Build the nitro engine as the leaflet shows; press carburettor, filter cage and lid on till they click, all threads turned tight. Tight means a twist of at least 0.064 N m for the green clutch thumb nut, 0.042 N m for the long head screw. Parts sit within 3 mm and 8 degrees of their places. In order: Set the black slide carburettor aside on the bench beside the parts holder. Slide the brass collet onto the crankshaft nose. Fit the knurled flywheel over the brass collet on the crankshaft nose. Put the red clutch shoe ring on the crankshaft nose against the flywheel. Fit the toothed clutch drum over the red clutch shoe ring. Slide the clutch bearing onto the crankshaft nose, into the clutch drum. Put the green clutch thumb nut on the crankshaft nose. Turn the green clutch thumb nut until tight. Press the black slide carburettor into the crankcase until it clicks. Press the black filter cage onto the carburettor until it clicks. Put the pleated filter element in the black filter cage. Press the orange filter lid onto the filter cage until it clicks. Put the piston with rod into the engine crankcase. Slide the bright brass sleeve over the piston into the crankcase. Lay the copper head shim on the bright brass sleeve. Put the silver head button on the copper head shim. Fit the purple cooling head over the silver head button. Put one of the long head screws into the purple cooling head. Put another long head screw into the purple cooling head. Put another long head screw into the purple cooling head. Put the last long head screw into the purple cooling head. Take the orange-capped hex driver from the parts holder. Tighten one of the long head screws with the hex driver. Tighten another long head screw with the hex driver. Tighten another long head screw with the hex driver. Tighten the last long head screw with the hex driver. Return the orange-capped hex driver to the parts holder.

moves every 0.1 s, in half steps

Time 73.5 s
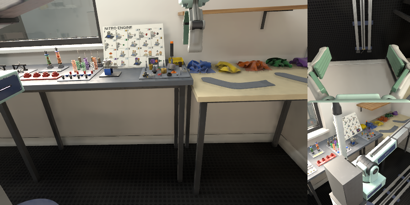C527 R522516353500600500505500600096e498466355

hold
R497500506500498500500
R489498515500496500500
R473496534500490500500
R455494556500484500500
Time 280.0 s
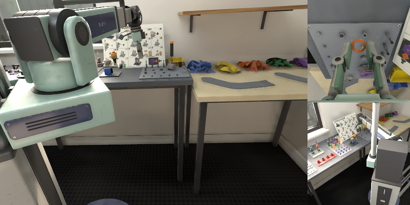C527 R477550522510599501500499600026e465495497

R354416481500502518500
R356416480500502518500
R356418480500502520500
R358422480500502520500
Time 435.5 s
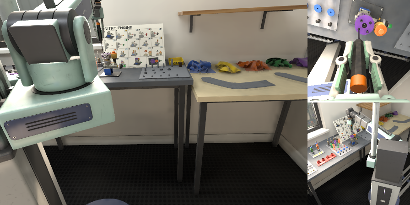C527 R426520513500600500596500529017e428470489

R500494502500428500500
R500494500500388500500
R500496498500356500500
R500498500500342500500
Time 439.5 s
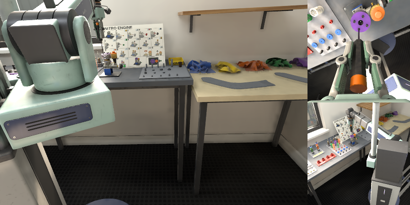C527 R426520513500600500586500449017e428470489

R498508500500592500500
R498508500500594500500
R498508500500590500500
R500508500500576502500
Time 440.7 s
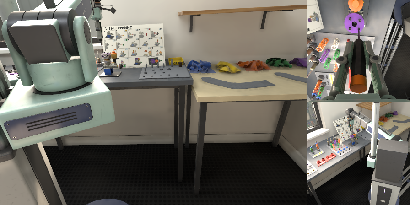C527 R426520513500600500504500400017e428471489

R500506500500586500500
R500506500500574500500
R500502500500556500500
R500502500500542500500
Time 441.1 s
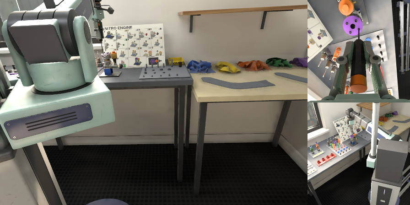C527 R426521513500600500467500406017e428471489

R500502500500534500500
R502502500500532500500
R502502500500532500500
R502502500500532500500
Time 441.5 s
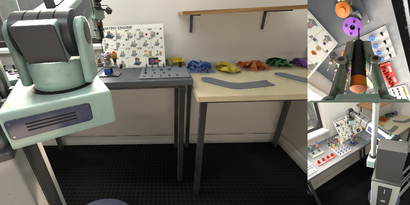C527 R426521513500600500454500411017e428471489

R500502500500532500500
R500502500500532500500
R500502502500532500500
R500502502500530500500
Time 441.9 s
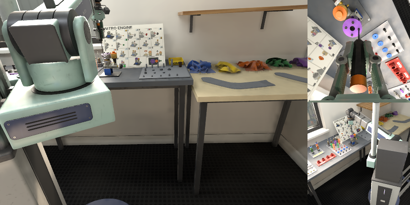C527 R426521513500600501438500422017e428471489

R500502502500534500500
R500502502500548500500
R500502502500564500500
R500502502500564500500
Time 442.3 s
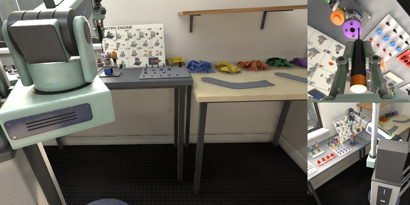C527 R426521513500600500420500440017e428471489

R500500500500496500500
hold
hold
hold
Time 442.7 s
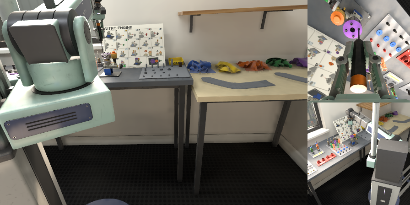C527 R426521513500600500424500436017e428471489

hold
R500502500500516500500
R500502500500532500500
R500502500500532500500
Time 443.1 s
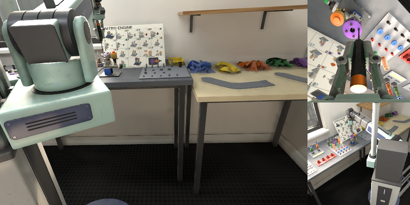C527 R426521513500600500419500442017e428471489

hold
hold
hold
hold
hold
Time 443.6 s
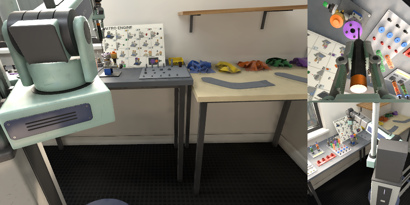C527 R426521513500600500415500447017e428471489

R500502500500526500500
R500502500500552500500
R500502500500572500500
R500502500500578500500
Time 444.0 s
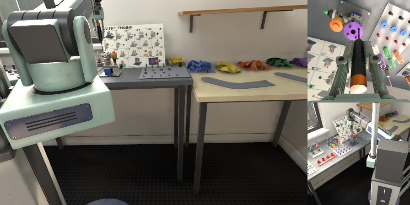C527 R426521513500600501405500469017e428471489

R500502500498560500500
hold
hold
hold
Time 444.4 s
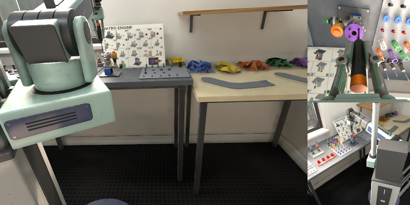C527 R426521513500600500401500489017e428471489

hold
R500502500500502502500
hold
hold
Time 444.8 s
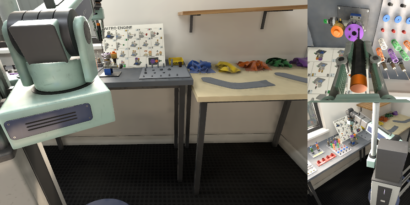C527 R426521513500600500401500490017e428471489

R498502500500518500500
R498502500500538500500
R498502500500554500500
R498502502500558500500
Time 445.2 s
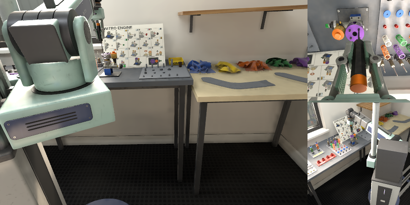C527 R426521513500600500400500508017e428471489

R500502502500544500500
hold
hold
hold
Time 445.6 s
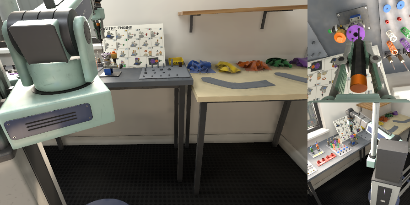C527 R426521513500600500402500522017e428471489

hold
hold
R498502500500482502500
R498498500500466502500
R498492500500464502500
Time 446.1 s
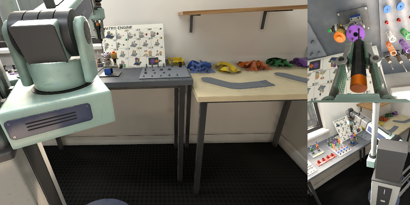C527 R426521513500600500401500517017e428471489

R500484500500468500500
R500480500500442500500
R504484500500402500500
R508490499500368500500
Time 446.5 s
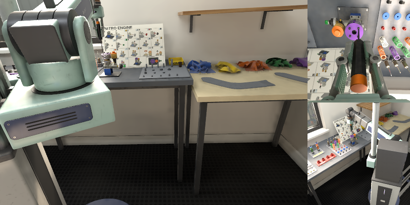C527 R426518513500600500401500488017e428469489

R510496499500350500500
R514498499500342500500
R516498499500340500500
R518500498500338500500
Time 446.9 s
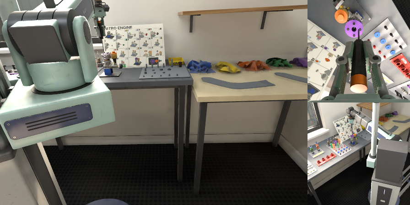C527 R428518513500600500440500420017e430469489

R518500498500338500500
R516500499500338500500
R516502501500338498500
R512502499500338498500
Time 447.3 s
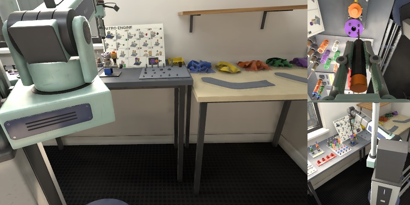C527 R431518513500600500521500402017e432469489

R510502499500338500500
R506502499500338500500
R504502500500346500500
R502500500500386500500
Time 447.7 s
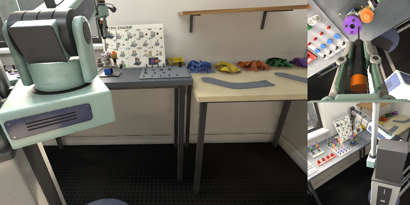C527 R432518513500600500587500451017e433469489

R500500500500432500500
hold
hold
hold
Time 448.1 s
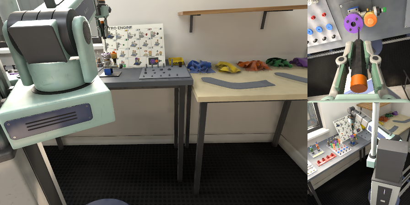C527 R432518513500600500598500479017e433469489

hold
R502502502500506500500
R502506502500510500500
R502510502500510500500
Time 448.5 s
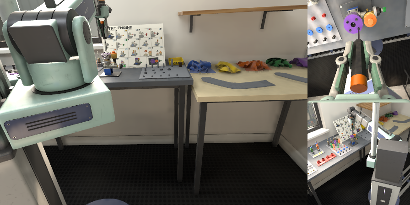C527 R432519513500600500597500476017e433469489

R500512502500516500500
R500510500500554500500
R500506500500600500500
R500506500500638500500
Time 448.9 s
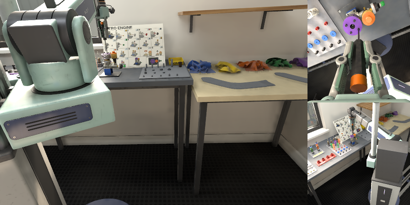C527 R432519513500600500586500448017e433470489

R498506500500658500500
R498506500500668500500
R498506500500670500500
R500506500500672500500
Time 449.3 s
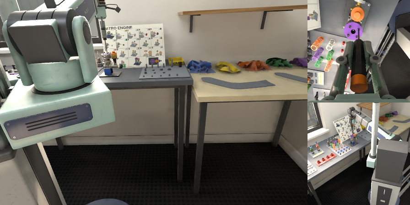C527 R432519513500600500516500401017e433470489

R500506498500666500500
R500506500502638500500
R500506500500606500500
R500506500500578500500
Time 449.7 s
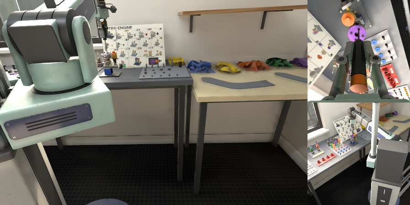C527 R432519513500600500448500415017e433470489

R500506500500566500500
R500506500500560500500
R500506500500564500500
R500506502500590500500
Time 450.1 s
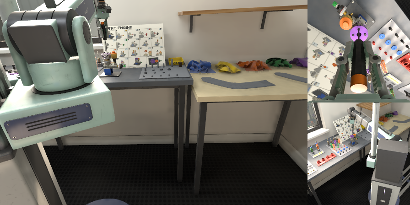C527 R432519513500600500423500437017e433470489

R500506502500622500500
R498506502500650500500
R498506500500664500500
R498506500502668500500
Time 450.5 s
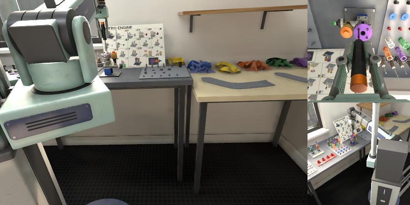C527 R432519513500600500400500507017e433470489

R500506500502670500500
R500506500502670500500
R500506502500672502500
R500506502500672502500
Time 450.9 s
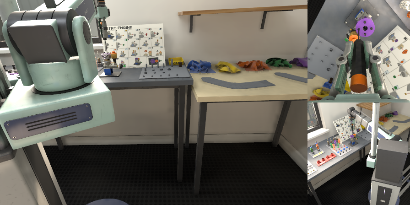C527 R432519513500600500443500582017e433470489

R500506500500672500500
R500502500500672500500
R500502500502670500500
R500502500500670500500
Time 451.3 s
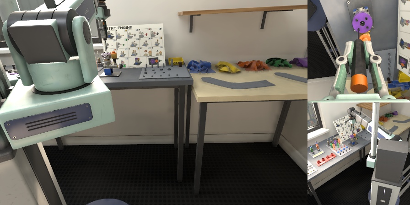C527 R432520513500600500529500596017e433470489

R500502500500670500500
R500502500500664500500
R500502500500648500500
R500500500500604500500
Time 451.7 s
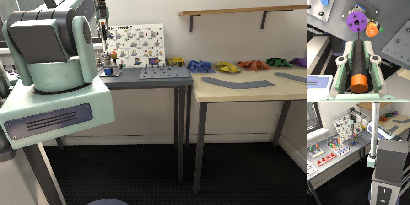C527 R432520513500600500591500542017e433470489

R500498500500556500500
R498496500500518500500
R498494500502498500500
R498492500502490500500
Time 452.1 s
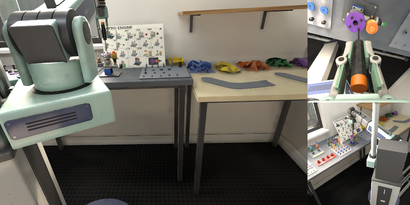C527 R432519513500600500596500529017e433470489

R500494500500480500500
R500496500500440500500
R500498500500396500500
R500498500500360500500
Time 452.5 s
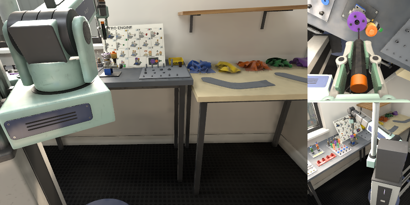C527 R432519513500600500581500559017e433469489

R500498500500342500500
R500500500500336500500
R500500500498334500500
R500500500498332500500
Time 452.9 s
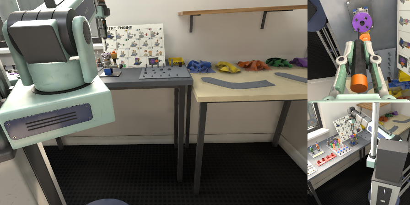C527 R432519513500600500508500600017e433469489

R500500500500332500500
R500500500500332500500
R500500500500332500500
R500500500500332500500
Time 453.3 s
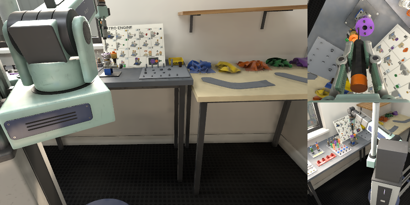C527 R432519513500600500428500569017e433469489

R500500500500332500500
R500500500500330500500
R500500498500330500500
R500500498500330500500
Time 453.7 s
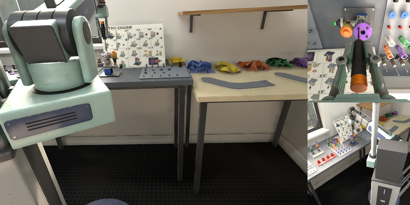C527 R432519513500600500400500499017e433469489

R500500498500332500500
R500500500500332500500
R500500500500332500500
R500500500500332500500
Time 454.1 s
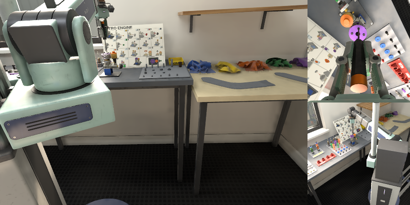C527 R432519513500600500447500415017e433469489

R500500500500332500500
R502500500500332500500
R502500500500330500500
R500500500500330500500
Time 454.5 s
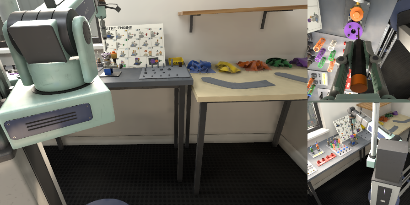C527 R432519513500600500533500405017e433469489

R500500500500330500500
R500500502500332500500
R500498502500340500500
R500498502500382500500
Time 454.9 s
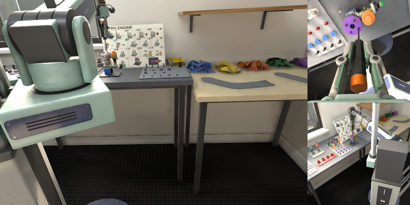C527 R432519513500600500593500464017e433469489

R500498500500428500500
R500500500
hold
hold
